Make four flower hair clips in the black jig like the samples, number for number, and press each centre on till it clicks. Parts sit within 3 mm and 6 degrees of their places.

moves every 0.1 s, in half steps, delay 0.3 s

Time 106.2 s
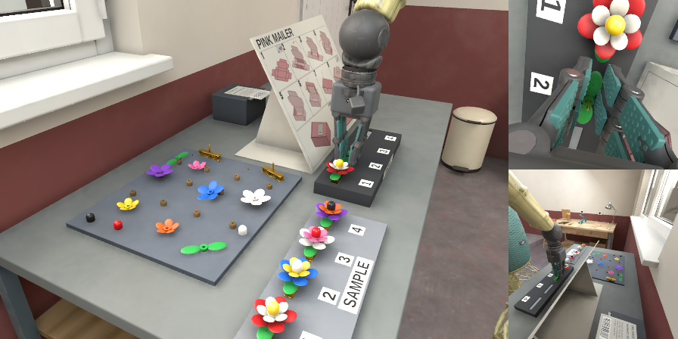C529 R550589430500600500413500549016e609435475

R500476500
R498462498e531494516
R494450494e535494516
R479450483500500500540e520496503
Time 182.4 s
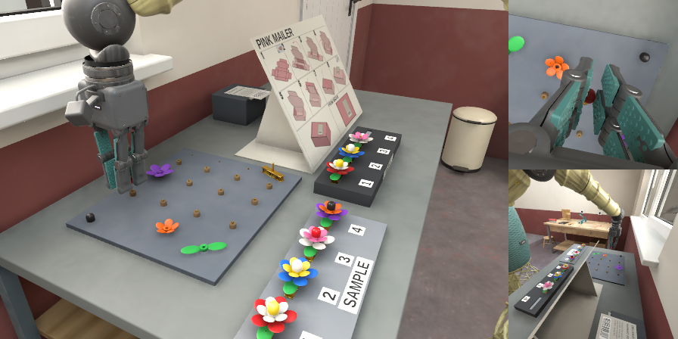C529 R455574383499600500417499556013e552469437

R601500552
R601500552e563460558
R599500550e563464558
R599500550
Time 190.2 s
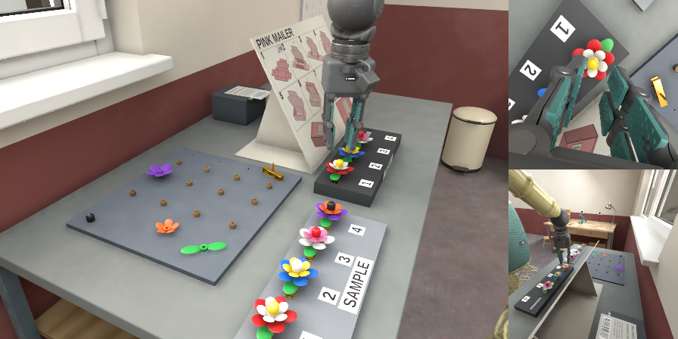C529 R541575418501600501400501499027e609443487

R433504518498464502500
R434508526500466502500
R440518529500466502500e471544522
R451528523500464500500e469546522
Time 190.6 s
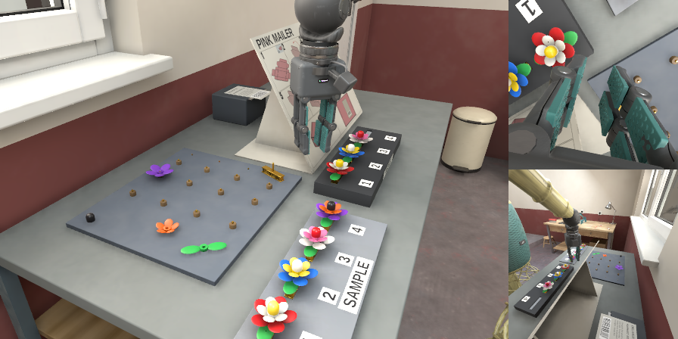C529 R527575416501600500404501473027e599450487

R467536516500464500500
R479540509500466502500
R492534504500474502500
R496522502500482502500
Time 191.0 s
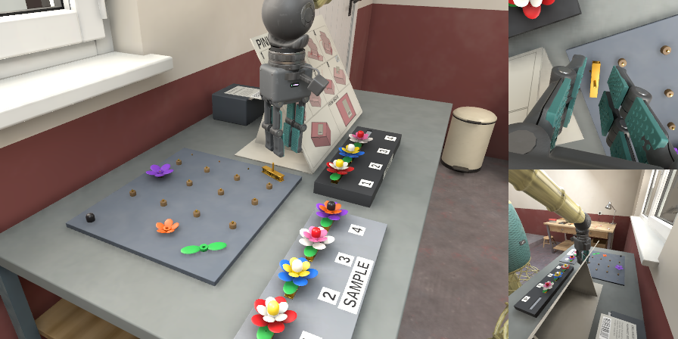C529 R515579422501600500414501449027e592459492

R500510500
hold
hold
hold
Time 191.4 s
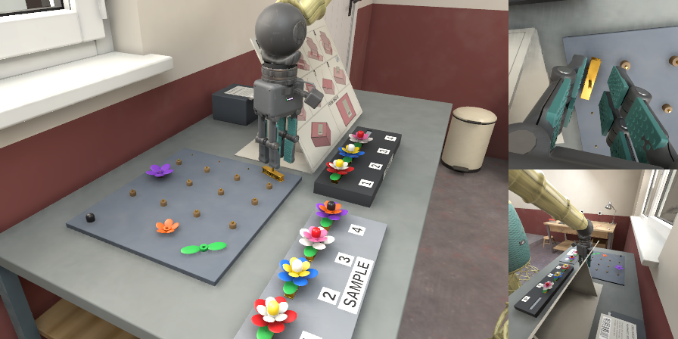C529 R513586423500600500424500434027e588465494

hold
R500506500500500500494
R500514502
R500524502
R500530500500502500500
R500530498e486514497
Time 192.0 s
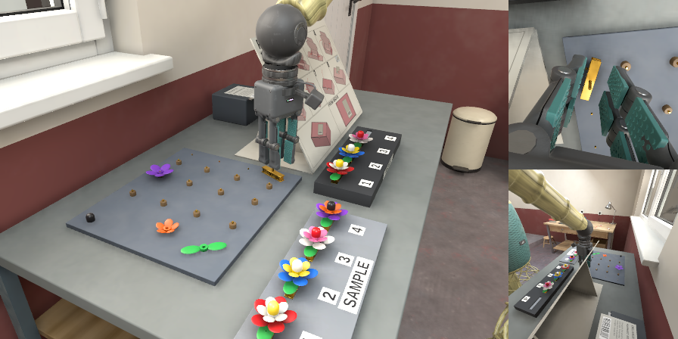C529 R513586423500600500424500435027e587465494

R500524498e488512499
Re494506500
R500502500
hold
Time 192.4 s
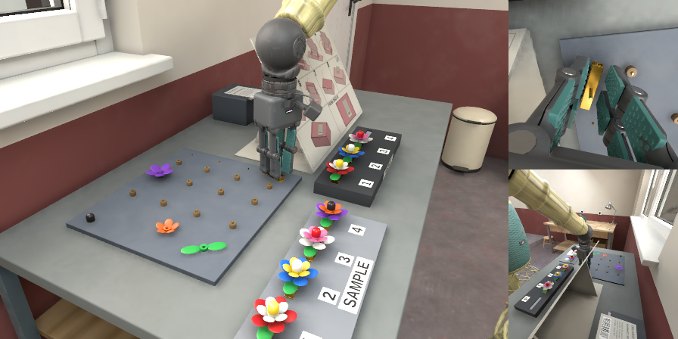C529 R513592423500600500424500435021e585467493

R500500500502500500489
hold
R502498498500500500500
R502498498500500500497
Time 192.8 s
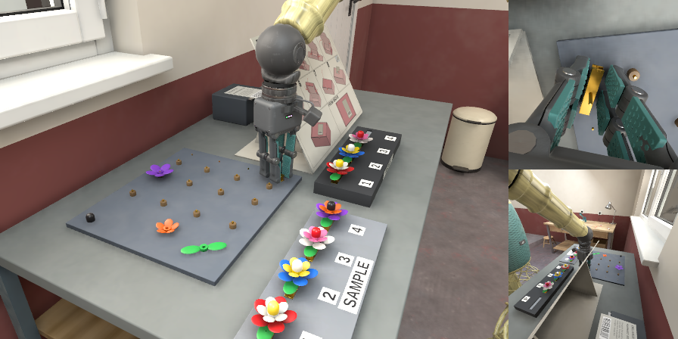C529 R513594423500600500424500435021e584468493

hold
hold
hold
hold
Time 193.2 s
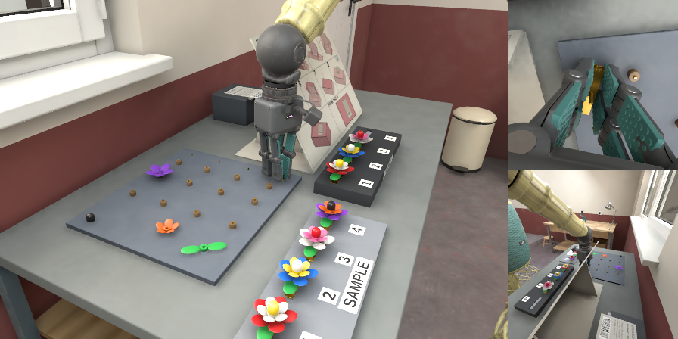C529 R513594423500600500424500435012e584468493

R500486500
R500468500
R500444500
R502430498e533480512
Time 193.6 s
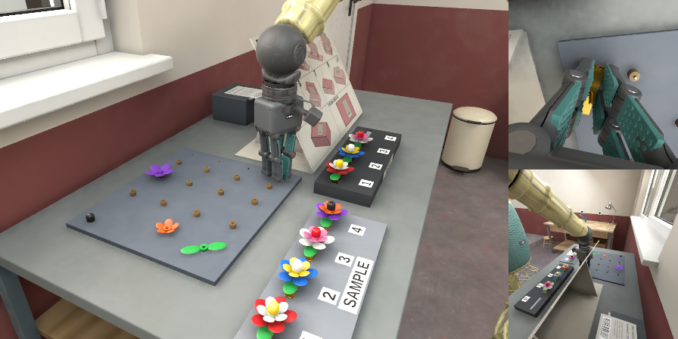C529 R513594423500600500424500435012e584468493

R510432497500504500500
R522446497500512500500
R546460493500522498500
R571472488500530498500
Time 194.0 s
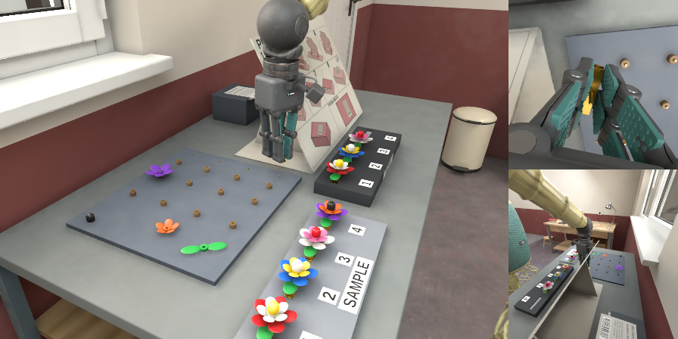C529 R514581423500600500424500435012e589464494

R587484489500536500500e554464505
R596494495500536500500
R595500513500536498500
R590500533500536498500
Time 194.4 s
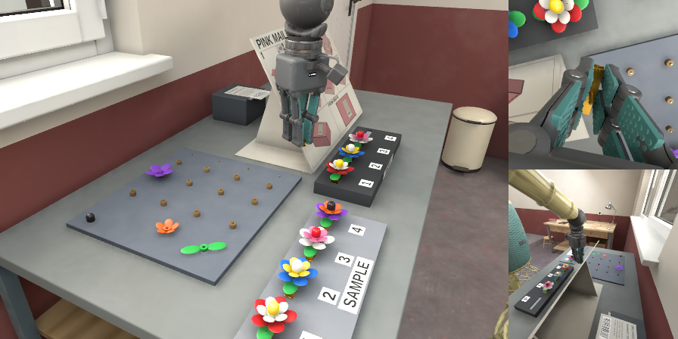C529 R525574422500600500413500450012e598457494

R579500554500538498500e588494541
R570500570500538498500e593506549
R558500579500536498500e593512549
R551500583500536498500e596516545
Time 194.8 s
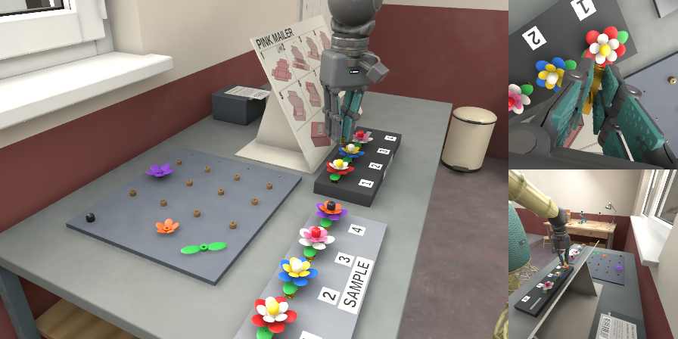C529 R545573426500600500403500475012e613450498

R549500585502536498500e598520543
R545502585502534500500e592522537
R533502564502526500500e567516526
R518504539502516498500e537508512
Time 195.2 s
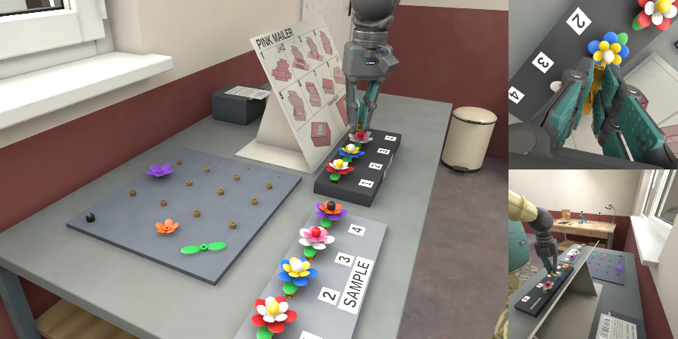C529 R557573443500600499400500503012e634453509

R511504527502512498500e522504505
R511504525502512498500e525520517
R515504525502510500500e530550540
R515506527500510500500e535592564
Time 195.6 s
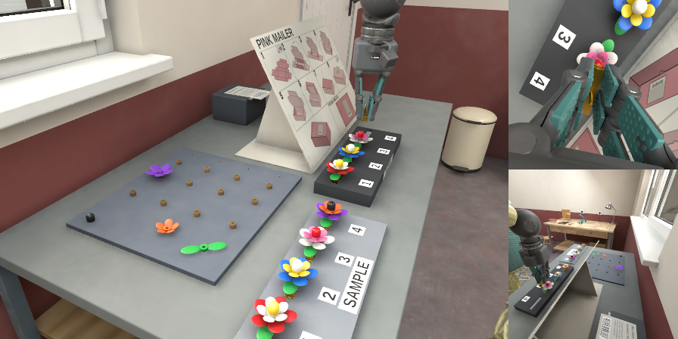C529 R563574455500600499402500520012e649457516

R514510529500514500500e538624576
R516520531500520500500e536644574
R518528533502526500500e534650566
R515532527502524498500e523628549
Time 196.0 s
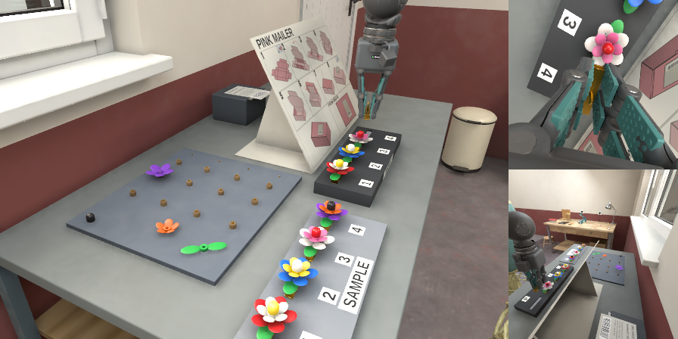C529 R566575461500600499404500528012e656469524

R507530514502520498500e508592531
R502520504502512500500e501548514
Re500516504
hold
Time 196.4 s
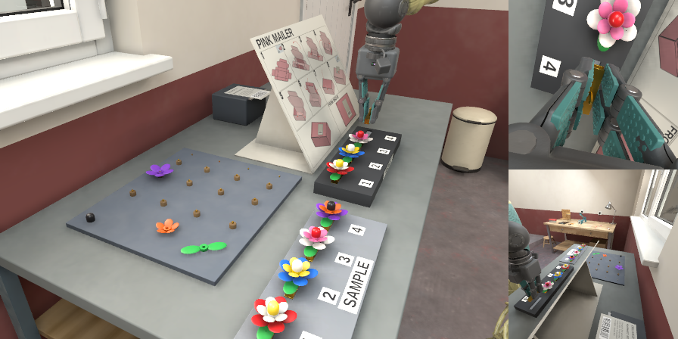C529 R570581467500600499410500544012e664499538

R500500498
hold
R502508500e502514504
R504516502e504532508
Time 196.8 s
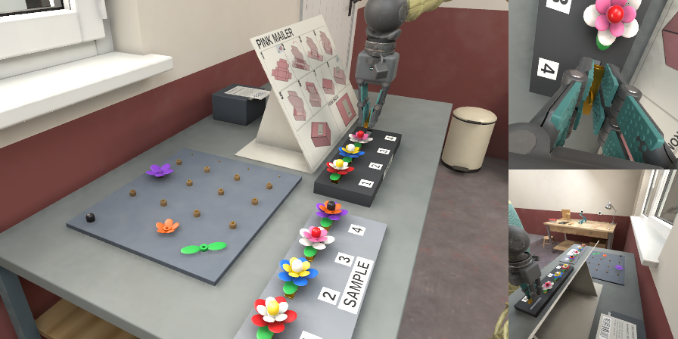C529 R570583468500600500412500547012e664506540

R504522504e502540508
R502524504e502538508
R502520500500498500500e500530506
R502512498e500524504
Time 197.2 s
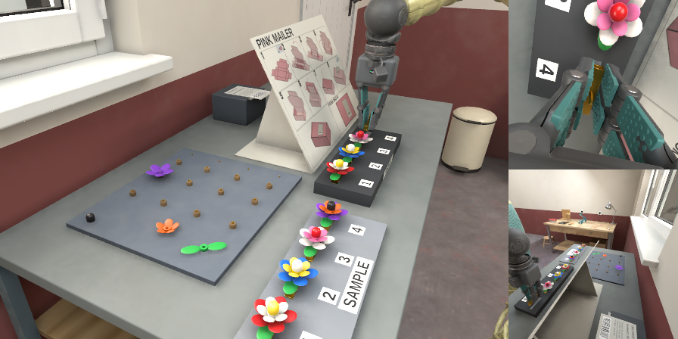C529 R570585468500600500412500547012e664509541

R500508498500500500500e500520504
R500508500e498518502
R500506500e498518502
R500504500e500518502
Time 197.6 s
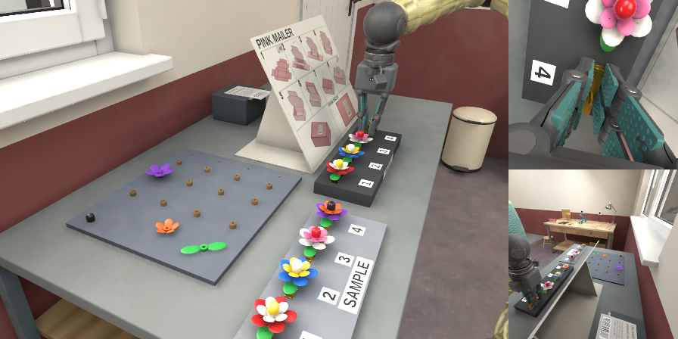C529 R571589468500600500411500546012e664515542

Re502512502
hold
hold
hold
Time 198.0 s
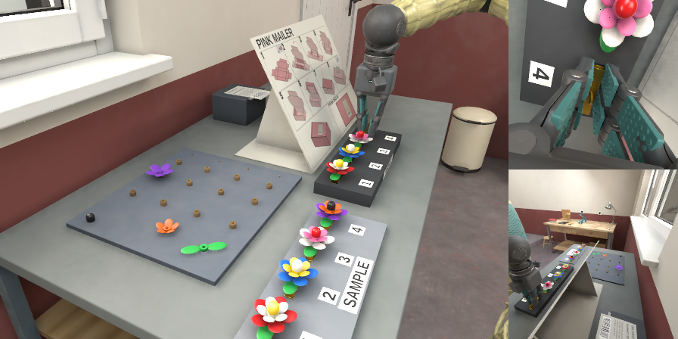C529 R570590468500600500411500546012e664519543

R500504498500500500508
hold
R500500500
hold
R500494498
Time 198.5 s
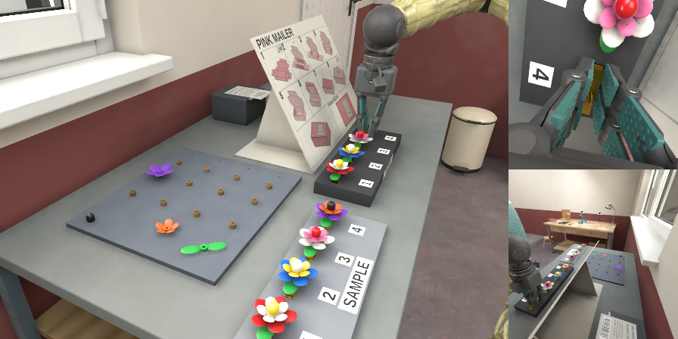C529 R570591468500600500412500547018e664519543

R500482498e502514502
R500466498e502520502
R498450498e500512502
R493442490500502500513e488490499
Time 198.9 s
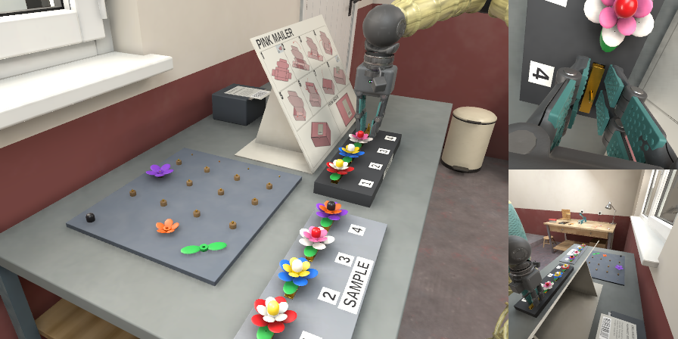C529 R570590468500600500411500547020e664519543

R478448467500506500500e458442492
R463462446500512498500
R450478431500514498500
R444488423500516500500
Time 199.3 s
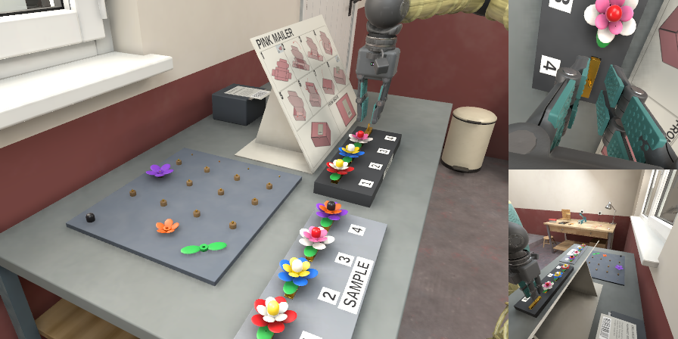C529 R569579467500600500412500548026e663521543

R440496419500518502500
R437498414498520502500e385410444
R433498410498520500500e381424437
R435500410498520500500e386434432
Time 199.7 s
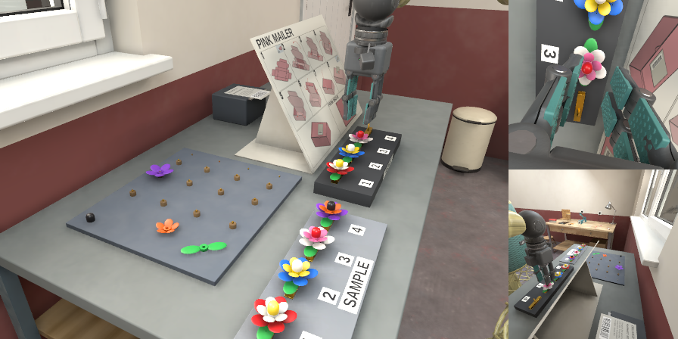C529 R559575452500600501418500557033e645497537

R433500410498520502500e392442428
R433500410498520502500e396452424
R431500412498520502500e400460422
R429500416500520502500e406468421
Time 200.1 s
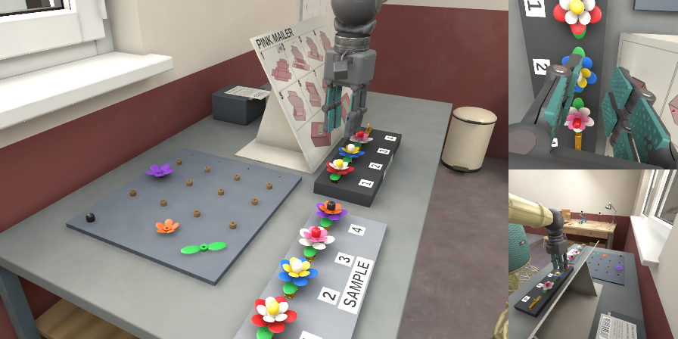C529 R545575433501600501427500568033e620479523

R426500418500520502500e410474421
R424500418498520502500e416482419
R422500422498520502500e420486419
R420500423498520500500e426492420
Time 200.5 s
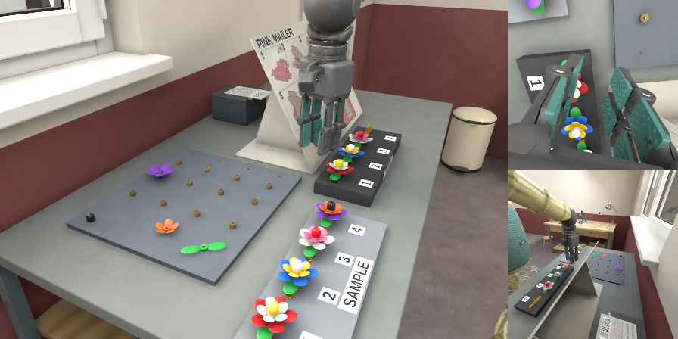C529 R530575414500600501437500578033e598469505

R418498425500520502500e428496418
R418500425500520502500e432502418
R418498423500520502500e436504418
R418502425500520502500
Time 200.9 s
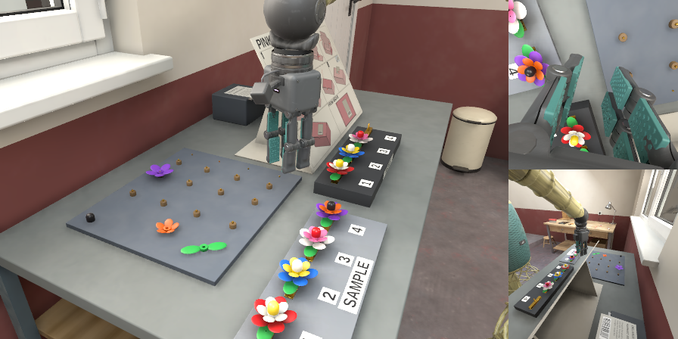C529 R514575397501600500449500586033e580466487

R418506427500520502500
R420512429498518502500e442520419
R429526438498520502500e448528431
R445544453500520502500e455530441
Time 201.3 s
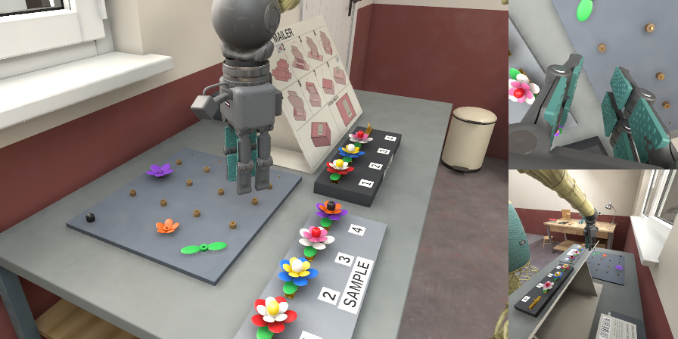C529 R497575380501600500462500593033e566467469

R465546474500516502500e468526460
R484536491500512502500e483516481
R496520500
R500508502
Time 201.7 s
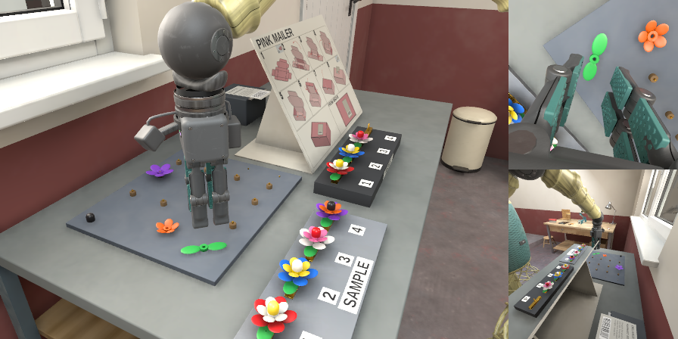C529 R484582368501600500475500597033e555473453

hold
hold
hold
hold
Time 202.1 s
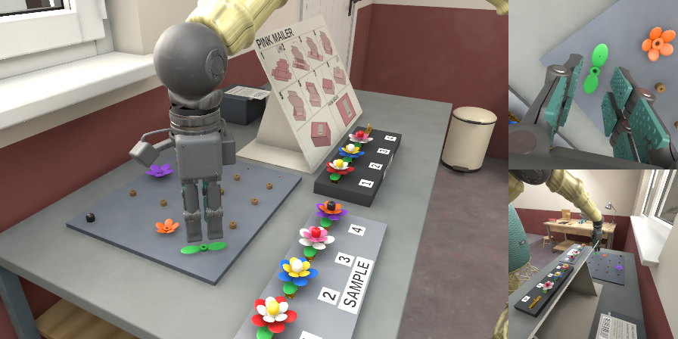C529 R483586367500600500479500598033e552475450

R498506502500500500494
R498516502
R498528502
R500534500
R500532500
R500526498e492516500
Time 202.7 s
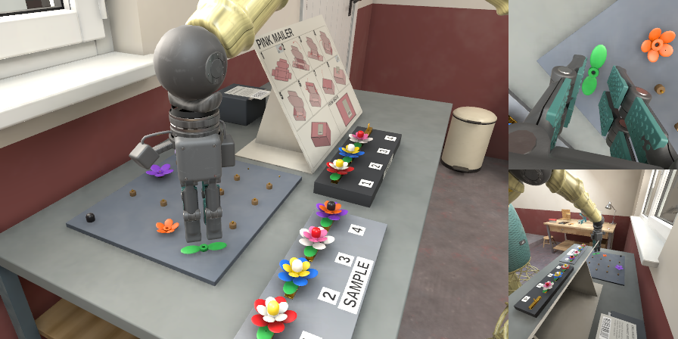C529 R483587367500600500479500598027e552476450

R500518500
R500512500
hold
hold
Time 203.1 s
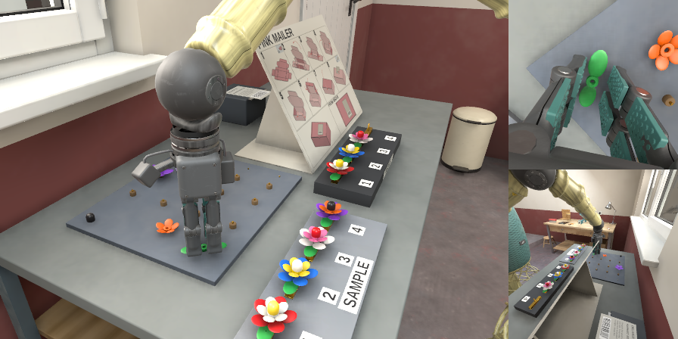C529 R483594368500600500479500598027e550479449

R500504500500500500490
hold
hold
hold
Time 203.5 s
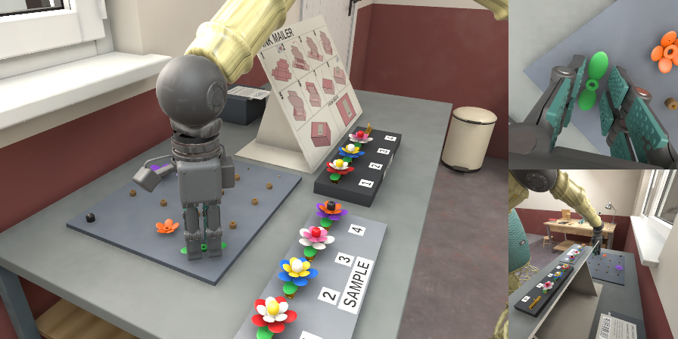C529 R483595368500600500479500598027e550479449

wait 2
R502488498
R502470498
R500442498e516476509
R502426500e521470513
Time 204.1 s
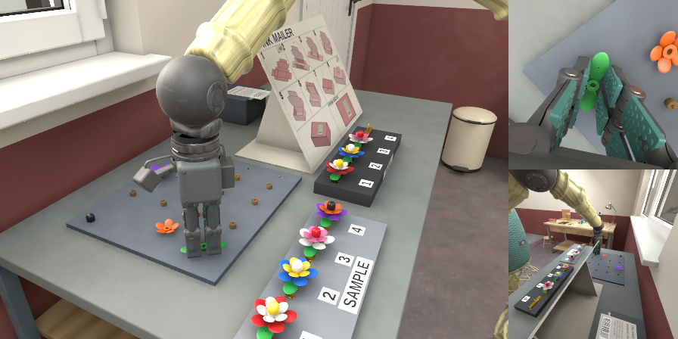C529 R482595368500600500479500598018e550479449

R510428509500498500500e525468519
R521444521500494500500
R542460540500490500500
R563474558500484500500
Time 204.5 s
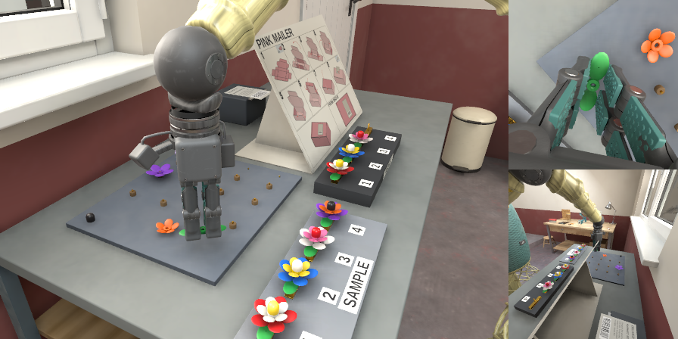C529 R483585368500600500479500598018e553474451

R576486570500480500500e556482581
R582494575500480498500e557490587
R582500577500480498500e559494585
R582502575500480498500e561496584
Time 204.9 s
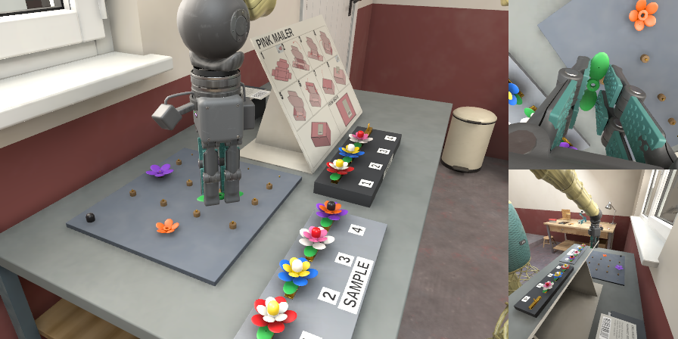C529 R491575376499600500472500596018e561467460

R582500575502480498500e566498582
R580500577502480498500e570502582
R580500579500480498500e574508582
R580502581500480498500e579514585
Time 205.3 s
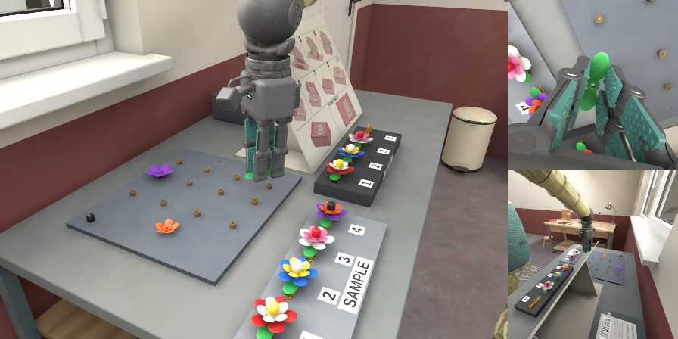C529 R508575392499600499458500591018e574465479

R578500580502480500500e584518583
R574502582502480500500e588524581
R571502584502480498500e592532581
R571500586502480498500e598540580
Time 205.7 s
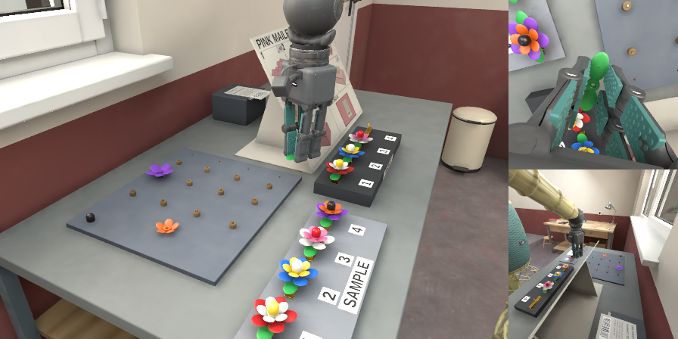C529 R525575409500600499445501583018e590467498

R569500588500480498500e604546578
R567500590500480498500e610554574
R565502590502480498500e612566570
R565502590502480498500e615578564
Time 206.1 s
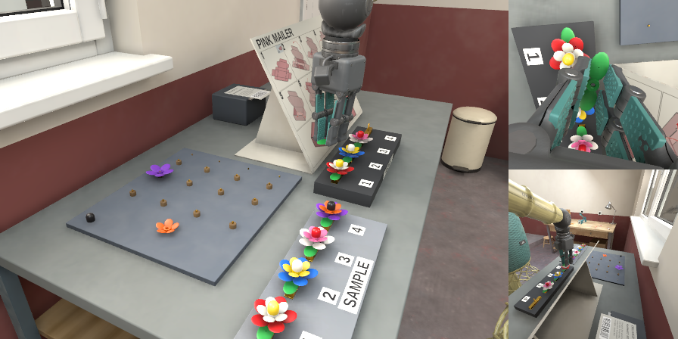C529 R541575427499600500433500574018e611474516

R563502588502480498500e615590560
R563504586502482500500
R560512581502482500500
R554520573502480498500
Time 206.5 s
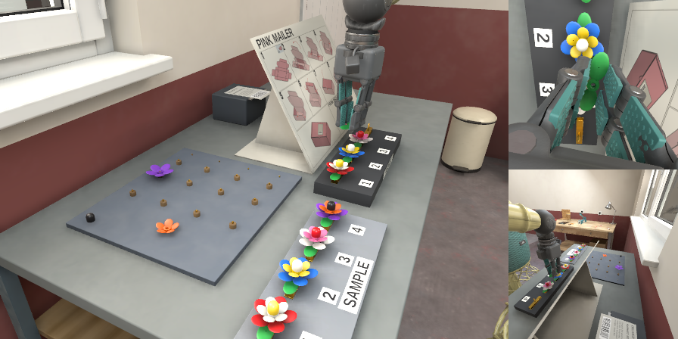C529 R555575446500600499423500564018e635488532

R537526550504484498500
R519528527504490498500
R505518510502494498500
R502506502
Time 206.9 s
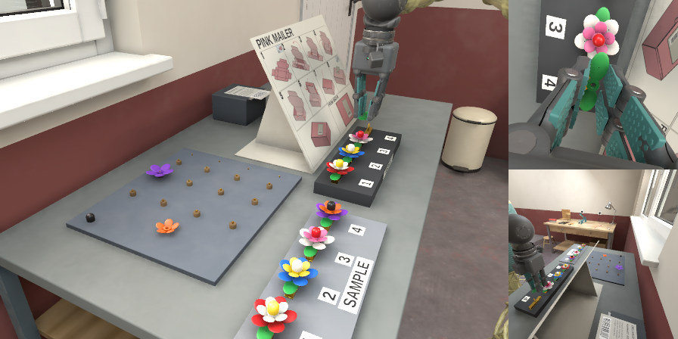C529 R567577464499600498414500552018e659514542

hold
hold
hold
hold
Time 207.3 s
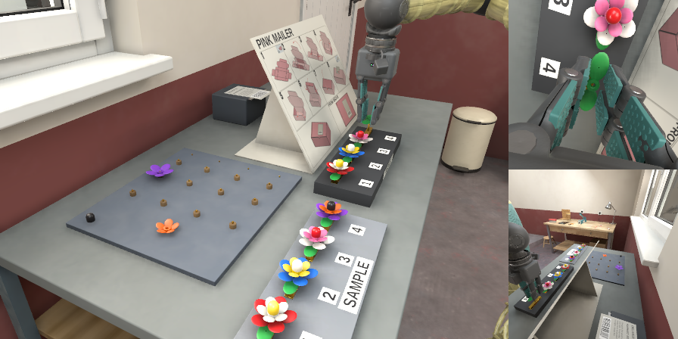C529 R570581467500600499412500547018e664521543

R504502504
R507504512e514534503
R507506512e514536503
R505506510e512528503
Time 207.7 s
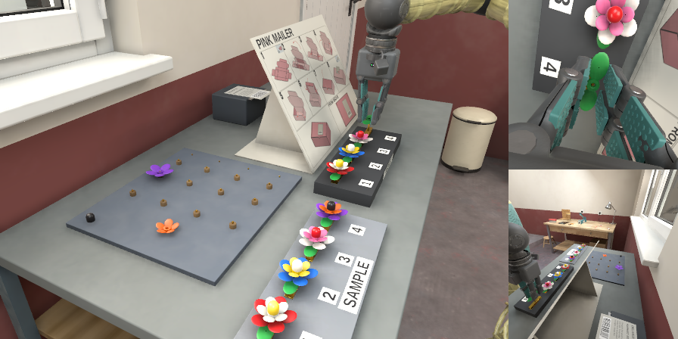C529 R570581468500600500412500547018e664521543

R502506504e504514500
R502506500e502506500
R500506500e500502500
R500506500e500504500
